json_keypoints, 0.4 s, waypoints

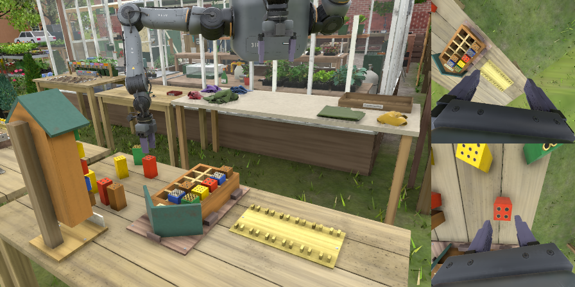R 136 -559 146, 0 0 -100, -93 36 0, 48. L 318 -40 527, 0 0 -100, 0 100 0, 94. Base. Camera 1383 -300 657, -93 3 -38, 5 100 -5
{"right": {"points": [135.6, -559.4, 265.9, 167.7, -571.6, 146.0, 104.1, -546.8, 145.8]}, "left": {"points": [318.2, -39.8, 647.0, 318.1, 17.1, 527.0, 318.1, -96.9, 527.0]}, "base": [0.0, 0.0, 0.000]}

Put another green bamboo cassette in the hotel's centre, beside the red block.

{"right": {"points": [-2.0, -641.0, 256.5, 31.2, -649.4, 136.5, -34.8, -631.6, 136.5]}, "base": [0.0, 0.1, 0.000]}
